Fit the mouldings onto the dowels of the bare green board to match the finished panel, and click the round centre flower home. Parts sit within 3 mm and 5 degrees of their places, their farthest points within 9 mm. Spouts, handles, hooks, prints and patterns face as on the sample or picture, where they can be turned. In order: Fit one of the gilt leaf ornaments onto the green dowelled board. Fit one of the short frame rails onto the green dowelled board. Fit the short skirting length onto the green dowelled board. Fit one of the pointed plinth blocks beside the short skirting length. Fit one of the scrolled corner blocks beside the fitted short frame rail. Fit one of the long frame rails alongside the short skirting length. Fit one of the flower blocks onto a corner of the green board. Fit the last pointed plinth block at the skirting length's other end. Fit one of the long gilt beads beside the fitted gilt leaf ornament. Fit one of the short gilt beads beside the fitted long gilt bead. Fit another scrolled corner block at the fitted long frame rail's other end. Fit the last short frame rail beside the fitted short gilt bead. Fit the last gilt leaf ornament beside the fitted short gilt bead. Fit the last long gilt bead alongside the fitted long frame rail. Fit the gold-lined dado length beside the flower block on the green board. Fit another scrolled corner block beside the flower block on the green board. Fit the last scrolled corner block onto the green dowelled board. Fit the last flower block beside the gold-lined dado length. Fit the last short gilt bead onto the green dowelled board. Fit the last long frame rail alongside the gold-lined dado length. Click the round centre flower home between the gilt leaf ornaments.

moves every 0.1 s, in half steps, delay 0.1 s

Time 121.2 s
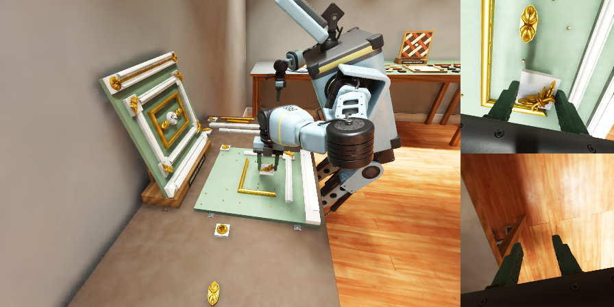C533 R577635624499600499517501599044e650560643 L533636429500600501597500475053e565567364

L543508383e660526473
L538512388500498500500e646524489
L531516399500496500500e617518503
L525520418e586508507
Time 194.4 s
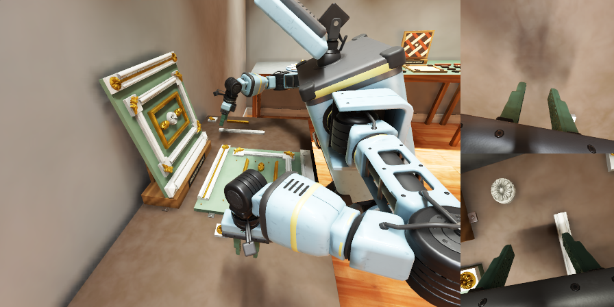C533 R482634545469595507522500597072e570589573 L504634341500600501403500523034e564567293

R463504614501502506500
R460506612503502506500
R460510612503502506500
R460510610503502506500e470490490
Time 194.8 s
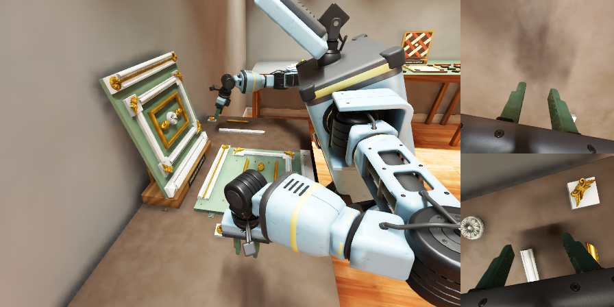C533 R474635566466594508523500597072e569588573 L504634341500600501403500523034e564567293

R465514600e463496483
R469520583503500504500e461504477
R476532560e465504476
R483534541501500504500
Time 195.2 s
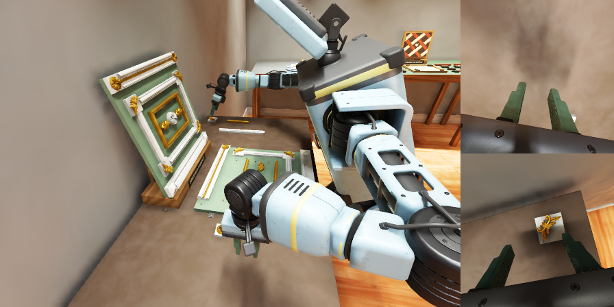C533 R465638591463592510524499597072e562588570 L504634341500600501403500523034e564567293

R490536519
R497536504
R500522500502502500500
hold
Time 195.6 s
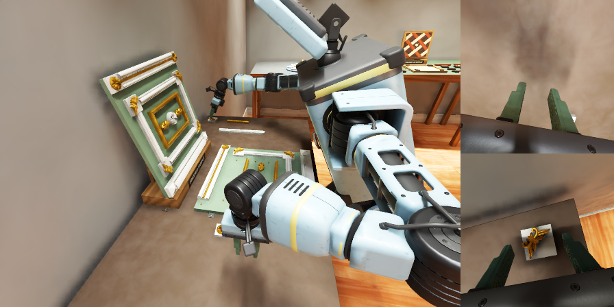C533 R463645597461592510524500597072e557590566 L504634341500600501403500523034e564567293

R500500498
hold
hold
R498504498500498500500
R498508498
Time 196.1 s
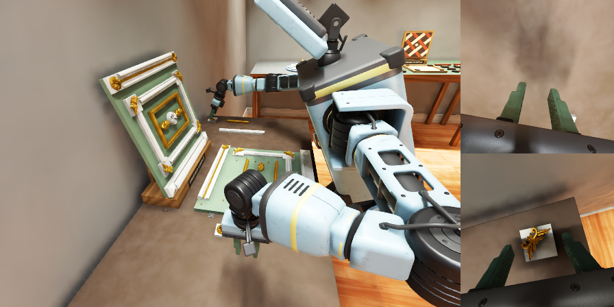C533 R463647597461592511525499597072e557590566 L504634341500600501403500523034e564567293

R500512498
R500512500
R500510500
R500510500
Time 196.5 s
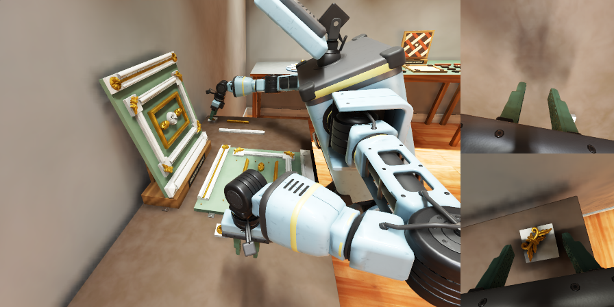C533 R462648597461592510524499597072e557591566 L504634341500600501403500523034e564567293

R500510500
R500510500
R500510500
R500510500
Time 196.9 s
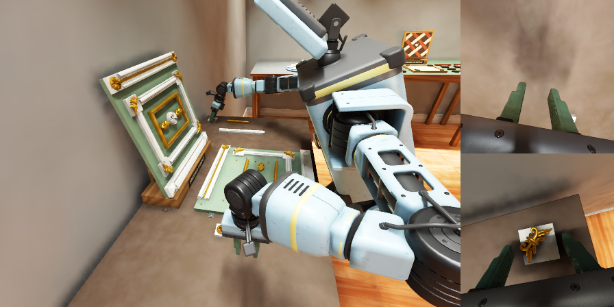C533 R462651597461592510524499597072e556592565 L504634341500600501403500523034e564567293

R500510500
R500510500
hold
R500502500
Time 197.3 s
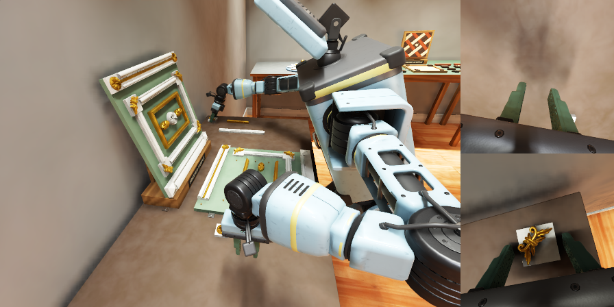C533 R462653597461592510524499597072e556593564 L504634341500600501403500523034e564567293

hold
hold
R500500500500500500471
hold
hold
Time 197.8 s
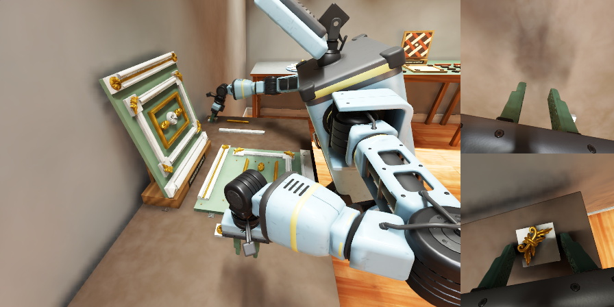C533 R462653597461592510524499597061e556593564 L504634341500600501403500523034e564567293

hold
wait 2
R500492500
R500480500
R500464500
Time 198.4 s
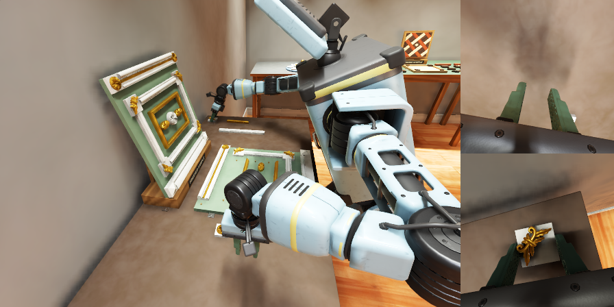C533 R462653597461592510524499597053e556593565 L504634341500600501403500523034e564567293

R502452500
R503444492
R507440477
R512454454
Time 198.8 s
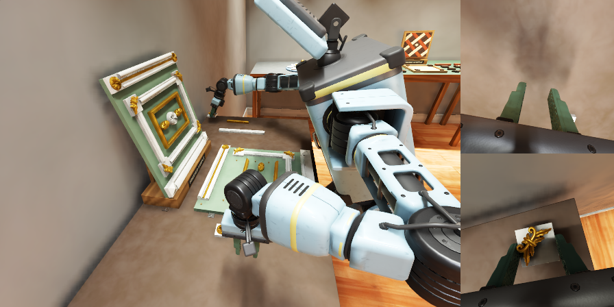C533 R463643596461592511524499597053e558590567 L504634341500600501403500523034e564567293

R515476433
R521492413e533500518
R524492394e532498516
R525490384498498500500e524500511
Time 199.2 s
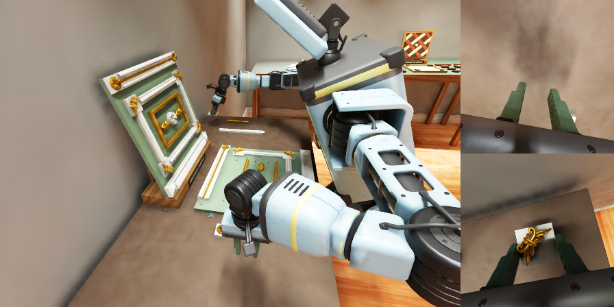C533 R466637582461591511524499597053e566589572 L504634341500600501403500523034e564567293

R524492380
R523494382500498498500
R521496382
R518496379
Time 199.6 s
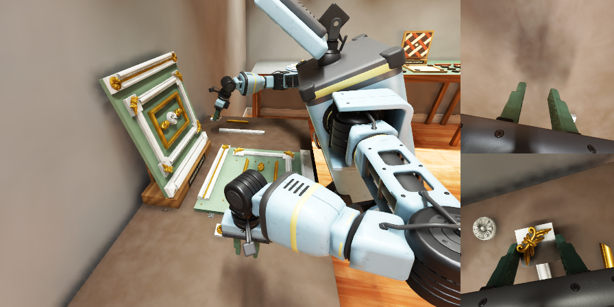C533 R473635557461591510523499597053e569589573 L504634341500600501403500523034e564567293

R518496381498498500500
R516496381e465512478
R514498381
R512498381
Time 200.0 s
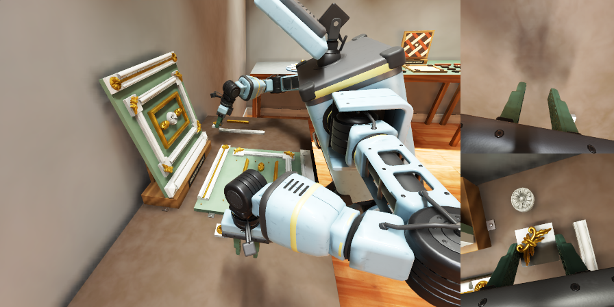C533 R477634531461591509522500598053e563593569 L504634341500600501403500523034e564567293

R512500381500498500500
R512500381
R510502382e437516440
R506502380500498498500
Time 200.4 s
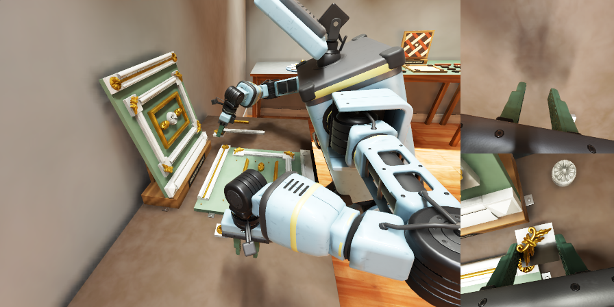C533 R481634505460591509521500598053e551598559 L504634341500600501403500523034e564567293

R504502380
R506504380
R504506380
R502506379e451508406
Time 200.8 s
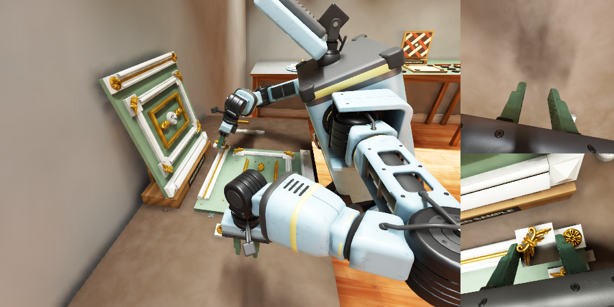C533 R482634479461592508521500598053e538601542 L504634341500600501403500523034e564568293

R500506381500498502500e457502403
R498506381e464502400
R496506381498498500500e472500395
R495506388e478496398
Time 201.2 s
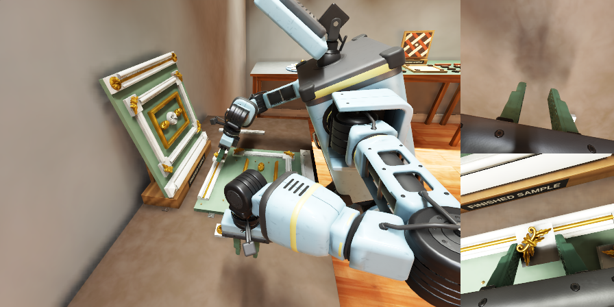C533 R483636452460591508520500598053e528603520 L504634341500600501403500523034e564567293

R495506400
R496504422
R497502444
R498502468
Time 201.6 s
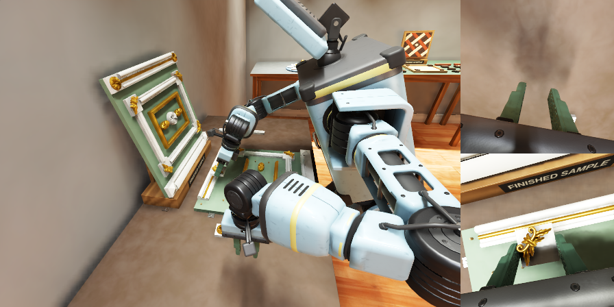C533 R482636431460591508520500598053e525602500 L504634341500600501403500523034e564567293

R500502486500498500500
hold
R500500502500500500500
hold
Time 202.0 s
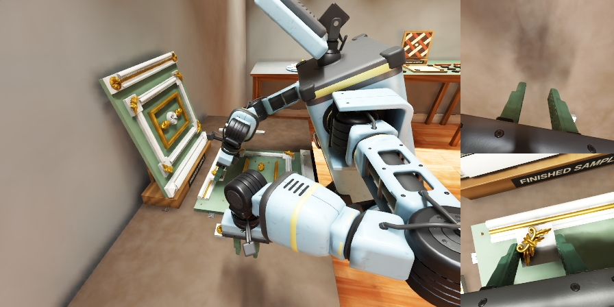C533 R482637426460591507519500598053e525602496 L504634341500600501403500523034e564567293

B499502500
R500500500 B496508500
B493516499
B490524499
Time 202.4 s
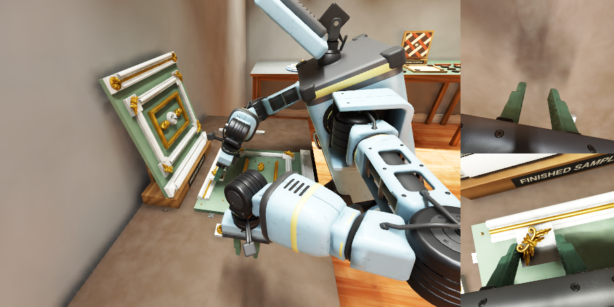C533 R482637426460591507519501598053e525602495 L505634341500600501403500523034e565567292

B487529499
B486530499
B487528499
B489525500
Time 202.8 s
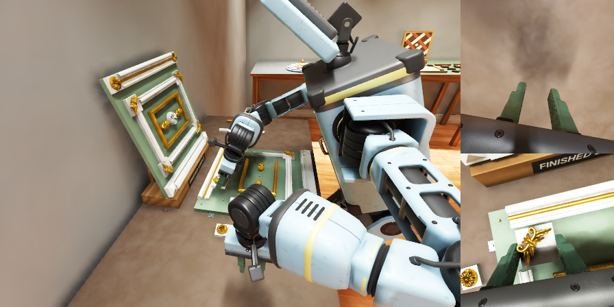C533 R484637415460591507519501598053e528602482 L507634329500600501403500524034e567567279

B492519500
B496510500
hold
hold
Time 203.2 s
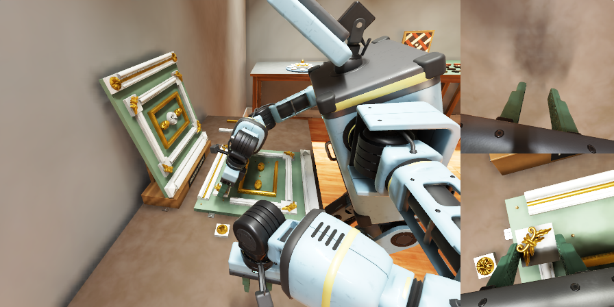C533 R486637403460591508519500598053e530602473 L509635318500600501403500524034e568567270

hold
hold
hold
hold
